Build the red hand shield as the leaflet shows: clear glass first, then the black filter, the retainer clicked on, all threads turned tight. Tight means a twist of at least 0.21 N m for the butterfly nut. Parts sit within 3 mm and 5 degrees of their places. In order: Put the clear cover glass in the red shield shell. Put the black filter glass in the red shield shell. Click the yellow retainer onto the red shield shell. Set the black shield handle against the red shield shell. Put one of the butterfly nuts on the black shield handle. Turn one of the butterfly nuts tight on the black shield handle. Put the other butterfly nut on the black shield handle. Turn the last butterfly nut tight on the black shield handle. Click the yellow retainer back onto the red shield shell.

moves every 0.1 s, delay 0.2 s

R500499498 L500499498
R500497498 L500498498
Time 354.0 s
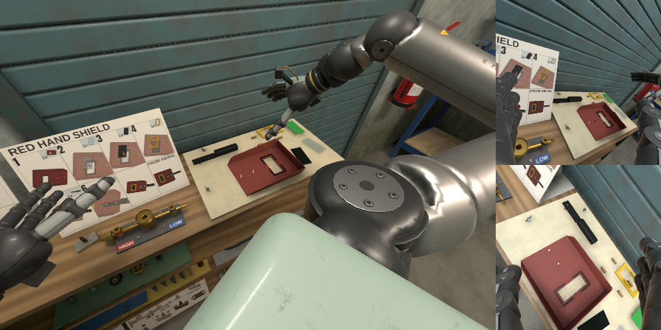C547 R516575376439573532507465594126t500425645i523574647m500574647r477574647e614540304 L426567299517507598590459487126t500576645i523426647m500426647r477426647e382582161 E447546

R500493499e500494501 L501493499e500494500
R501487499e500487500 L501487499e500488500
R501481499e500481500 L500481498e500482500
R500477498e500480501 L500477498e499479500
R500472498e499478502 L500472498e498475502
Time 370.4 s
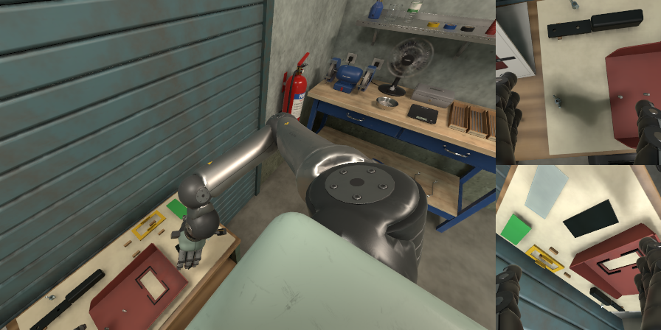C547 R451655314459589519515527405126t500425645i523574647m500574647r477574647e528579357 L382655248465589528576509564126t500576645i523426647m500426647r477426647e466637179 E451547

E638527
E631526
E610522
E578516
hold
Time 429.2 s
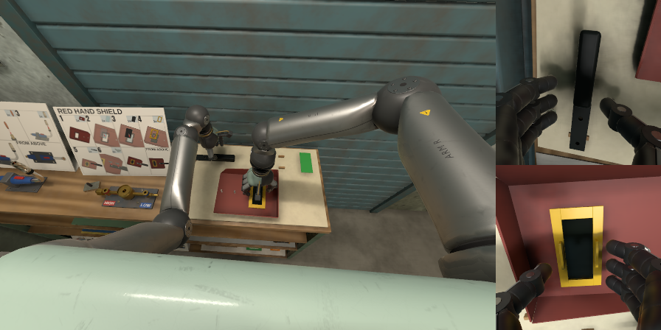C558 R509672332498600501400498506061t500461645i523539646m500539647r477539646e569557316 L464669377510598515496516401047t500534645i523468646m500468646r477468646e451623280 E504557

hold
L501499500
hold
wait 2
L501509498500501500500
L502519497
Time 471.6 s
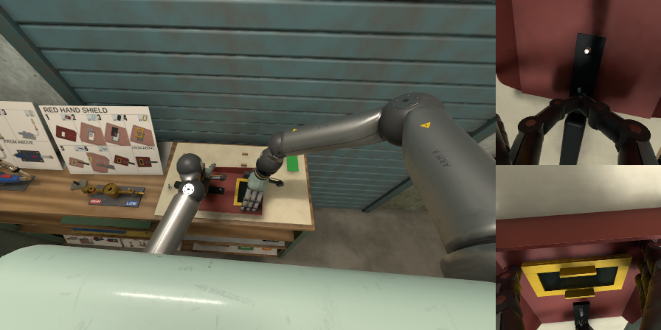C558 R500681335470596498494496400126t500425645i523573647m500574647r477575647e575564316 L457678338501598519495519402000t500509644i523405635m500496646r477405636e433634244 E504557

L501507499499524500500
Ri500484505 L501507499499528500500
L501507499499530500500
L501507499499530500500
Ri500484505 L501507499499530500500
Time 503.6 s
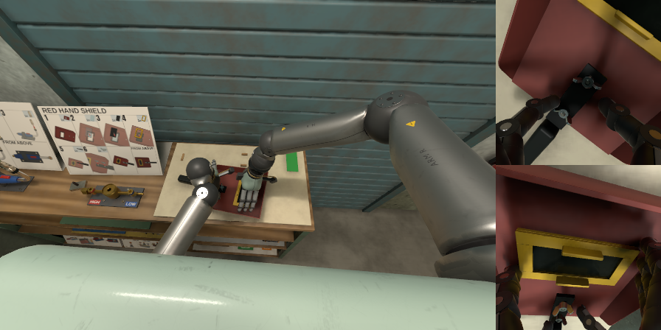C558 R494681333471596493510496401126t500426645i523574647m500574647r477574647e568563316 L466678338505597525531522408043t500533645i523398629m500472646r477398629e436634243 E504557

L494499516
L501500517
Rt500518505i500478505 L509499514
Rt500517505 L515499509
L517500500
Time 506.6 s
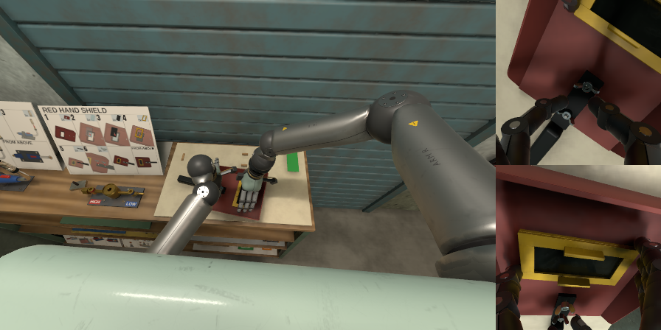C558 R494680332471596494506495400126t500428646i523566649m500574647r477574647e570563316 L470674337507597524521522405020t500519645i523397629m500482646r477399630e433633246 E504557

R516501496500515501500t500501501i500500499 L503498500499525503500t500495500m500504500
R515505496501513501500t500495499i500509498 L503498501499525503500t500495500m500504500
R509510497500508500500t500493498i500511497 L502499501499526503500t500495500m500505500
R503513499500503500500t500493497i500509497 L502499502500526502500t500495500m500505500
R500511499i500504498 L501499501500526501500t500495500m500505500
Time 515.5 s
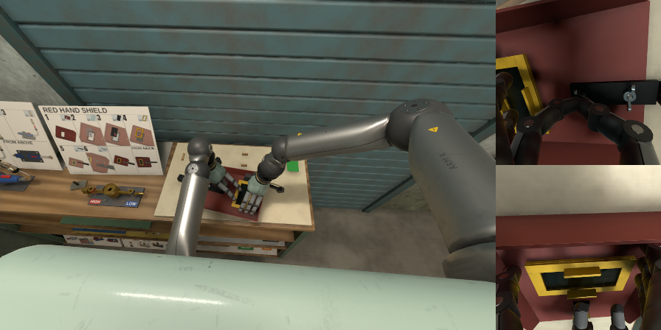C558 R500681331469595501482495402126t500425645i523573647m500574647r477574647e580566314 L472678337516598491415519549000t500507640i523422645m500496644r477422645e456632253 E504557

L501503499500520500500
L501503499500520500500
Ri500480505 L501503499499520500500
Rt500509503 L501503499499520500500
Ri500481505 L501503499500520500500
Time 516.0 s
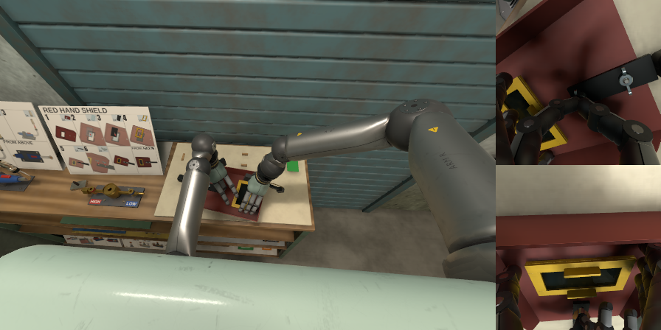C558 R500681331469595501482495402126t500425645i523573647m500574647r477574647e580566314 L472678337512598486438519576000t500507640i523422645m500496644r477422645e456631257 E504557

L501503498500519500500
L501503498500520500500
L501503498499520500500
Ri500482506 L501503498499520500500
L501503498499520499500
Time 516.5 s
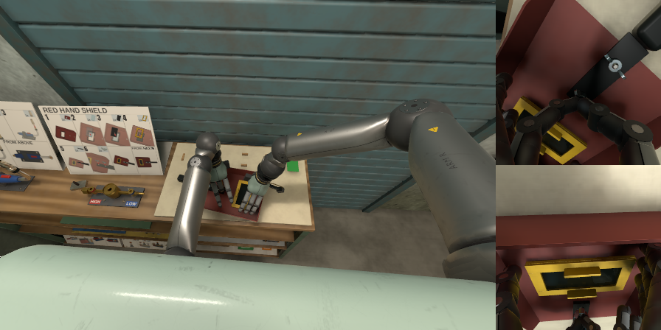C558 R500681331469595501482495402126t500425645i523573647m500574647r477574647e580566314 L472678337506598483469518593000t500507640i523422645m500496644r477422645e456631259 E504557

Rt500508503 L501503498500516499500
Ri500482505 L501503498500509500500
hold
Rt500507503
hold
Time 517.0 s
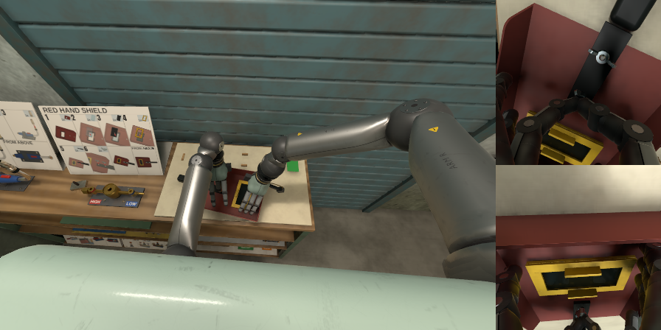C558 R500681331469595501482495402126t500425645i523573647m500574647r477574647e580566314 L472678337501598482494519598000t500507640i523422645m500496644r477422645e457630260 E504557

L501502498499496500500t500503502i500477486m500505498r500477485
Ri500483504 L501501498499489500500t500496499i500482490m500516492r500482489
Rt500507503i500484504 L501498499500487500500t500493498i500494496m500520489r500493496
L500494499t500505504i500491493m500494502r500490492
L500489499500493500500t500508504i500491493m500490502r500492494e498500501
Rt500506502 L500487500500484500500t500507503
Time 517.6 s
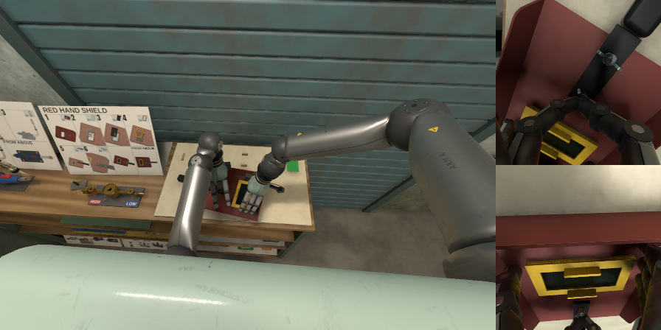C558 R500681331469595501482495402126t500425646i523573647m500574647r477574647e580566314 L472677337504598482481519596000t500508642i523408637m500496645r477407636e457630260 E504557

Ri500485505 L499489500500474501500t500504501r500496497
L498495500501466503500t500505500m500495500
L498499500502461505500t500507500m500493500
Rt500505502i500485504 L499501499503460505500t500510500m500490500
L498501499503460504500t500512500m500488500
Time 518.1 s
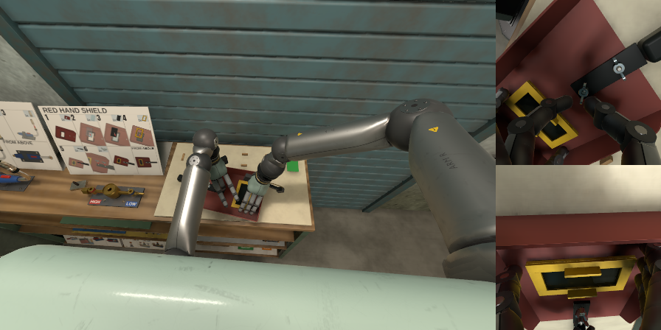C558 R500681331469595501482495402126t500425646i523573647m500574647r477574647e580566314 L471672337508599485441517579013t500516645i523398629m500486647r477397629e456631258 E504557

L498501500502460502500t500510500
Ri500486504 L498501500502459501500
Rt500505501 L499501500502460501500
L499502499502460501500
Rt500504501i500487504 L499501500502460499500
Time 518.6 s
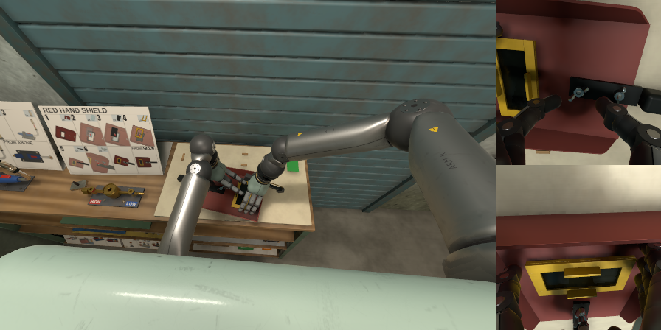C558 R500681331469595501482495402126t500425645i523573647m500574647r477574647e580566314 L471673337510599496402510517038t500529645i523398629m500473647r477397629e449633253 E504557

L498501500502459498500e488501495
L498501499502459497500
Rt500504502 L498501499501460497500
Ri500487504 L499501500501460496500
Ri500488504 L499501500502460495500
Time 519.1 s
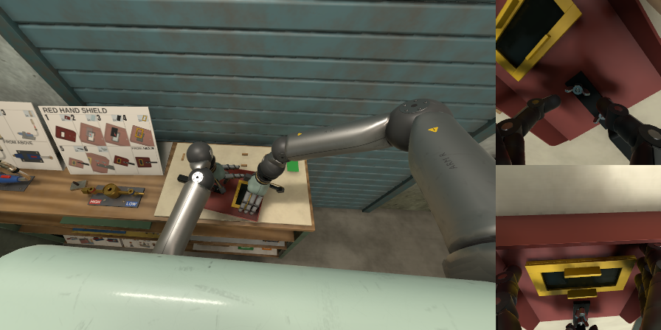C558 R500681331469595501482495402126t500425645i523573647m500574647r477574647e580566314 L470674337511599508418514445040t500530645i523398629m500473647r477397629e443634250 E504557

L499501499502460494500
L499501500501461493500
L499501500501461492500
Rt500503502 L499501500501468493500
Ri500489504 L500500499500484497500
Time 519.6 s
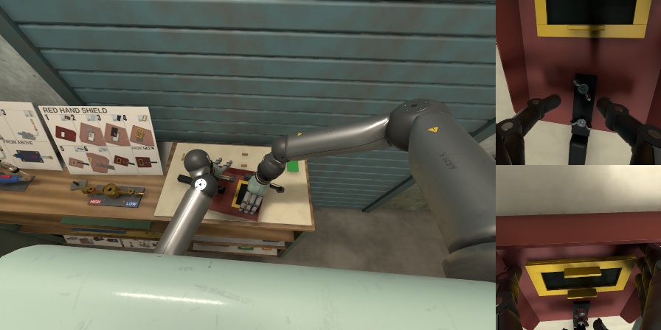C558 R500681331469595501482495402126t500425645i523573647m500574647r477574647e580566314 L470674338513598518479521404040t500530645i523398629m500472647r477397629e441634246 E504557

hold
Rt500503501
hold
Rt500502500i500490503 L502500501
L507500504
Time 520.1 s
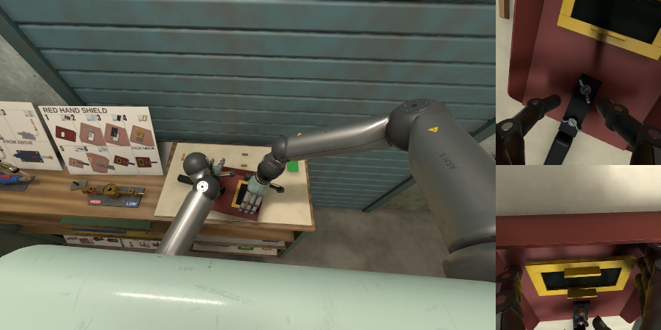C558 R500681331469595501482495402126t500425646i523573647m500574647r477574647e580566314 L470674338513597521502521402040t500530645i523398629m500472647r477397629e441634245 E504557

L509502505501500500500
Rt500502501i500490503 L506506503
L502507501
Ri500491503 L500504500
hold
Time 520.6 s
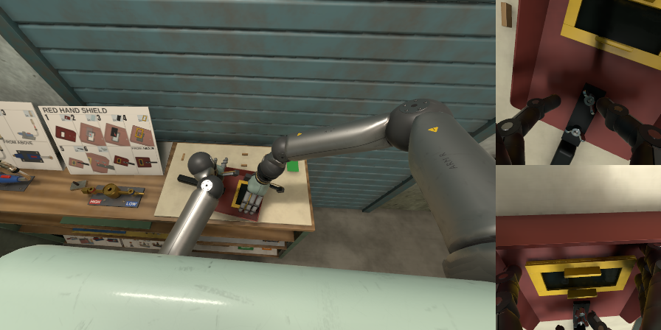C558 R500681331469595501482495402126t500425645i523573647m500574647r477574647e580566314 L472676340512597522501522402040t500530645i523398629m500472647r477397629e444634246 E504557

Rt500502501
hold
Rt500501501i500492503 L499500500
Rt500501500 L497500500
L495500500
Ri500492503 L494500500
Ri500492503 L494500501
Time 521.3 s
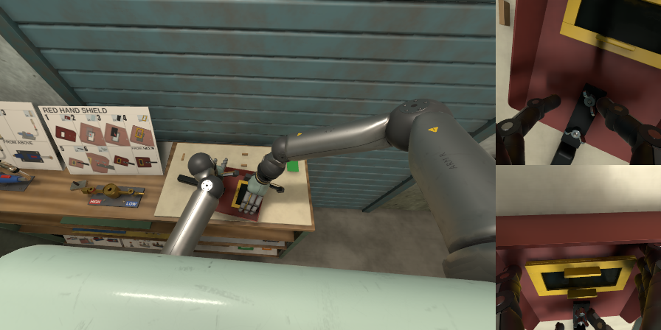C558 R500681331469595501482495402126t500425645i523573647m500574647r477574647e580566314 L472677340512597522501522402040t500530645i523398629m500472647r477397629e445634246 E504557

L495499502
L496499503
Ri500493503 L496500504
Rt500501501 L495500505t500499500
L496499505t500498500
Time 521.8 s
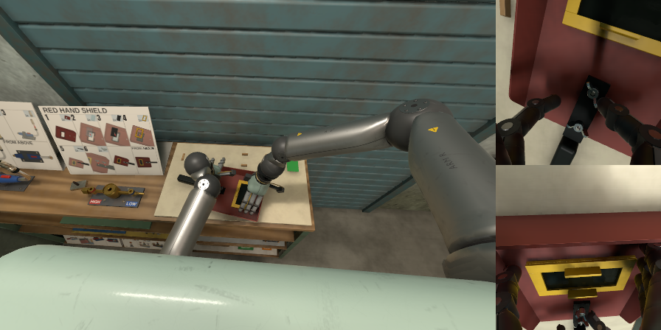C558 R500681331469595501482495402126t500425645i523573647m500574647r477574647e580566314 L469677341513597522501522402041t500531645i523398629m500472647r477397629e446634245 E504557

Ri500493502 L498499506
L498499506t500497500
L499499506
Ri500494502 L500500506t500496500
L501500506
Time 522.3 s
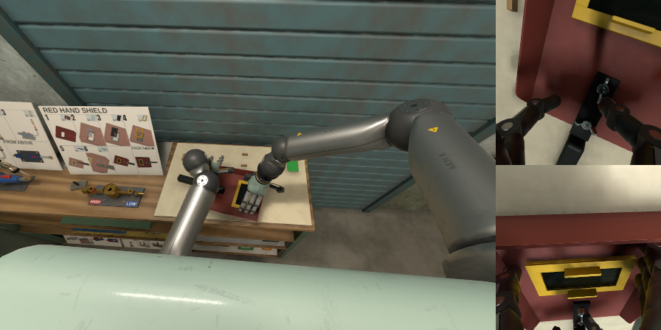C558 R500681331469595501482495402126t500425645i523573647m500574647r477574647e580566314 L467677343512597522502522402042t500532645i523398629m500472647r477397629e447634248 E504557

Rt500501500 L502500506t500495499
L502500506
Rt500501500 L503499505t500495499
Rt500501500i500495502 L505499504
Rt500500501 L505500503
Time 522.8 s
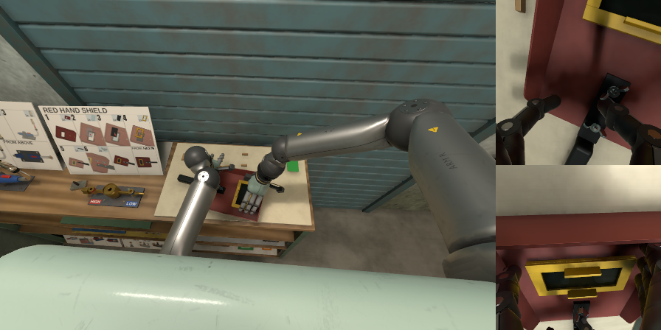C558 R500681331469595501482495402126t500425645i523573647m500574647r477574647e580566314 L468677346512597522501522402041t500531645i523398629m500472647r477397629e448633250 E504557

Rt500500501 L505500503t500496499
L506499502
L507499501
Rt500500499 L507500500
Ri500495502 L506500500t500501500
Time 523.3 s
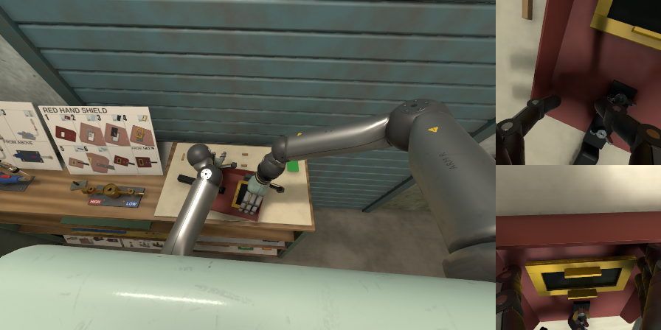C558 R500681331469595501482495402126t500424646i523573647m500574647r477574647e580566314 L470677348512597522501522402037t500528645i523398629m500472647r477397629e449633252 E504557

L506500499
L506500498t500503500
L506500496
Rt500501500 L506500496t500504501
Ri500495502 L505500495t500505501
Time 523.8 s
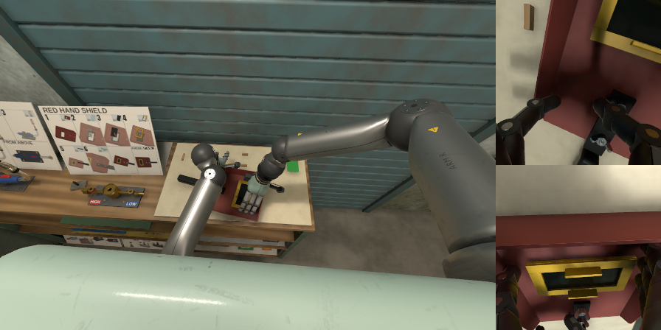C558 R500681331469595501482495402126t500424645i523574647m500574647r477574647e580566314 L473677348512597522501522402036t500526644i523398629m500472647r477397629e450633253 E504557

L504500494
L504501493t500505501
Rt500501501 L503501493t500506501
L502501493
L500501493t500506502
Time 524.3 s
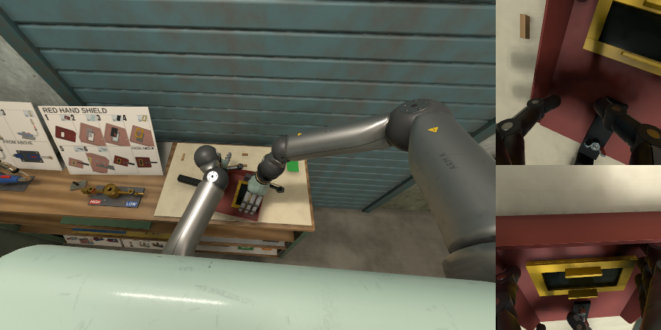C558 R500681331469595501482495402126t500424644i523574647m500574647r477574647e580566313 L476677346513597522501522402037t500527644i523398629m500472647r477397629e449633252 E504557

L499501493t500506502
L499501492
L499501492t500505501
L497501494
L496500495t500503500
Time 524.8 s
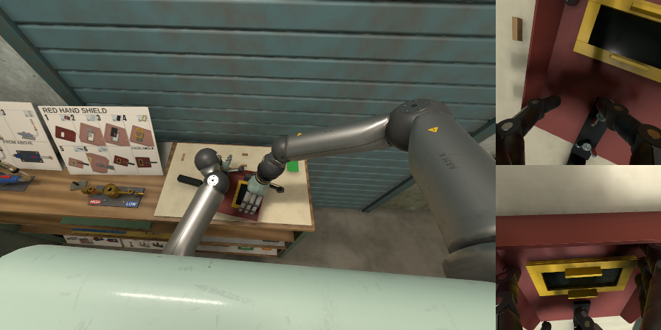C558 R500681331469595501482495402126t500424645i523574647m500574647r477574647e580566314 L476677343513597522501522402040t500531646i523398629m500472647r477397629e447633249 E504557

L496500494
L496500495t500501500
Rt500501501
Lt500500499
Lt500499499
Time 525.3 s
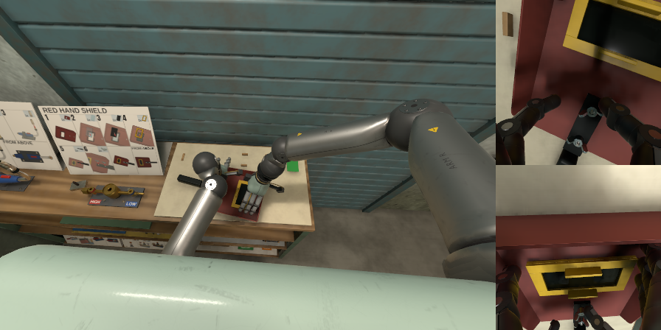C558 R500681331469595501482495402126t500424645i523574647m500574647r477574647e580566314 L475677341513597522502522402042t500533646i523398629m500472647r477397629e446634247 E504557

Lt500499499
L499499499
Rt500501500 L497499498t500498500
L494499497
L493499497t500498500
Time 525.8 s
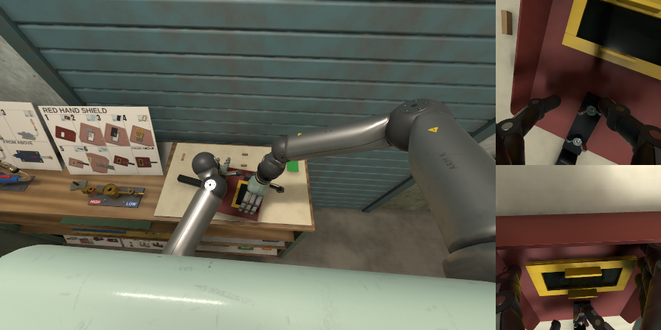C558 R500681331469595501482495402126t500424645i523574647m500574647r477574647e580566314 L475677340513597522502522402042t500532645i523398629m500472647r477397629e446634247 E504557

L494500498
L494500499t500498500
L494500500
L493500500
L494500500
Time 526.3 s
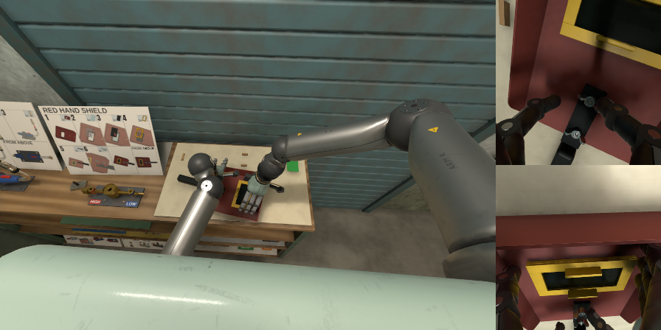C558 R500681331469595501482495402126t500424645i523574647m500574647r477574647e580566314 L472677340513597522502522402039t500530645i523398629m500472647r477397629e445634245 E504557

L494499501
L495499503t500499499
L495500505
L496500505t500499499
L497499505500501500500
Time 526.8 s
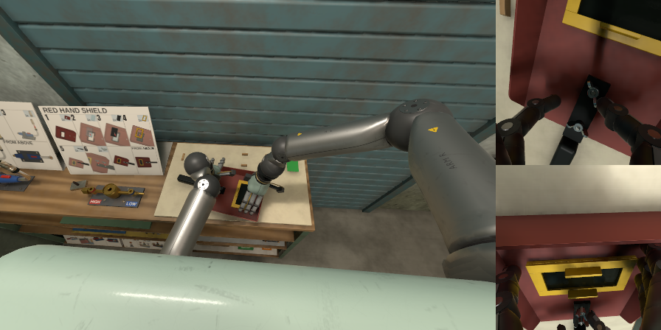C558 R500681332469595501482495402126t500424645i523574647m500574647r477574647e580566314 L469677341513597522502522402040t500530645i523398629m500472647r477397629e446634245 E504557

L497499505
L498499505
L499499506t500497500
L500500506
L500500506t500496500
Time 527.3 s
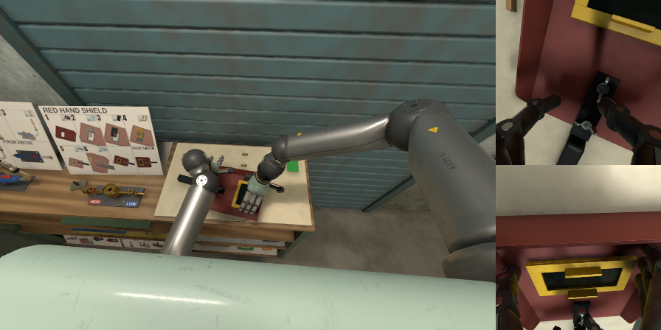C558 R500681332469595501482495402126t500424645i523574647m500574647r477574647e580566314 L467677343513597522501522402041t500531645i523398629m500472647r477397629e447634247 E504557

L501500506
L503499506
L504499505t500496500
L504499505t500496499
L505500504t500496499
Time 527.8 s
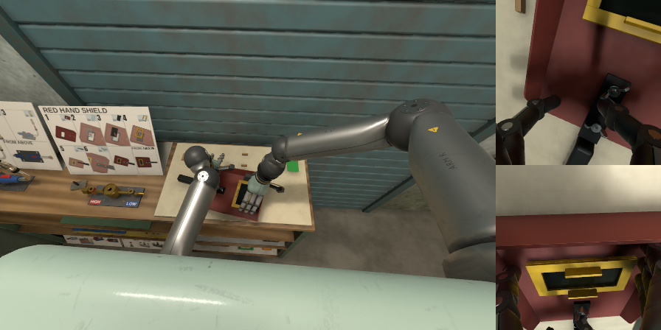C558 R500681332469595501482495402126t500424645i523574647m500574647r477574647e580566314 L468677346513597522501522402041t500531645i523398629m500472647r477397629e449633250 E504557

L506500502t500496499
L506500501
L506499502
L506499501t500498500
L506500500t500499500
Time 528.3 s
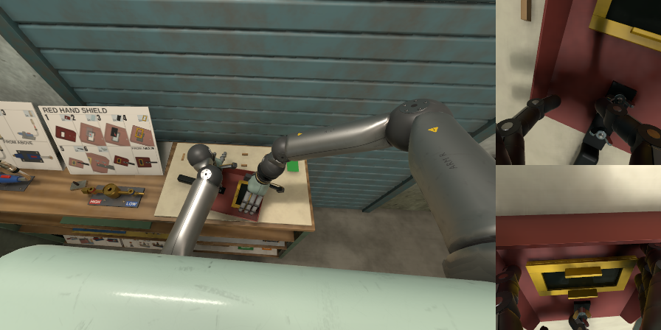C558 R500681331469595501482495402126t500424645i523574647m500574647r477574647e580566314 L470677348513597522501522402038t500528645i523398629m500472647r477397629e449633252 E504557

L506500498t500501500
L507500498
L506500497t500503501
L506500496t500504501
L505500495t500505501
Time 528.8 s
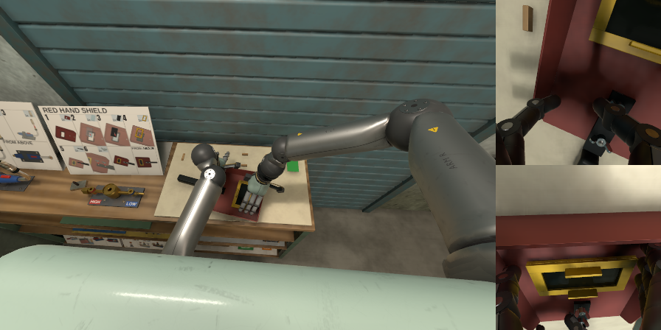C558 R500681331469595501482495402126t500424645i523574647m500574647r477574647e580566314 L473677348513597522501522402035t500526644i523398629m500472647r477397629e450633252 E504557

L504501494t500505501
L504501494t500506501
L504501494t500506501
L502501493t500506501
L500501493t500506501
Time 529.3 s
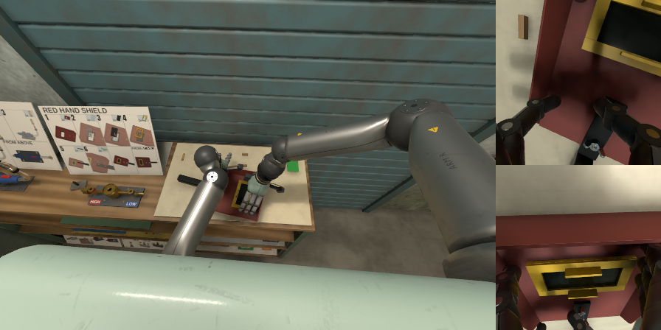C558 R500681331469595501482495402126t500424645i523574647m500574647r477574647e580566314 L476677346513597522501522402037t500527644i523398629m500472647r477397629e449633251 E504557

L499501492t500506501
L499500492t500506501
L498500493t500506501
L497500494
L496500494
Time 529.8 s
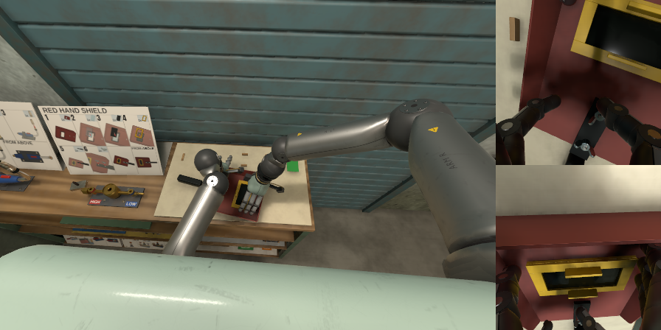C558 R500681331469595501482496402126t500424645i523574647m500574647r477574647e580566314 L476677343513597522501522402040t500530645i523398629m500472647r477397629e447633249 E504557

L496500494t500503500
L496500495t500502500e498500500
L495500497t500501500e499500501
L494500498t500499500e499500500
Ri500495501 L494500497
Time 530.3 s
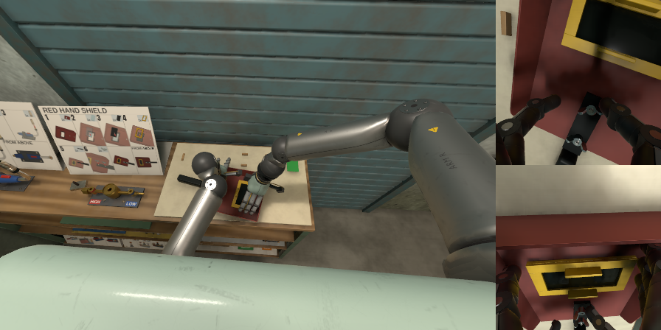C558 R500681331469595501482495402126t500424645i523574647m500574647r477574647e580566314 L475677340513597522501522402043t500533645i523398629m500472647r477397629e446634247 E504557

L493499497t500498500
L493499499
Ri500495502 L494500501t500498500
R502508498 L495500501t500497499
L494500501
